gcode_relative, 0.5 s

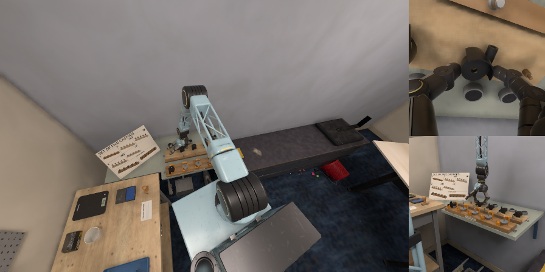R 755 25 908, 12 12 -99, 0 99 12, 47, tips 0 -37 176, 30 124 157, 0 34 178, -30 125 157. Base. Camera 6 168 2047, 54 -28 -79, -47 -89 0

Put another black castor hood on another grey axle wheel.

G91 G1 X-1.2 Y0.6 Z56.9 A0.0 B0.0 C0.0 S29.6
M100 (thumb) 0.0 11.8 -3.9
M100 (index) 0.0 -9.3 7.1
M100 (middle) 0.0 -19.2 -6.9
M100 (ring) 0.0 -11.1 8.4
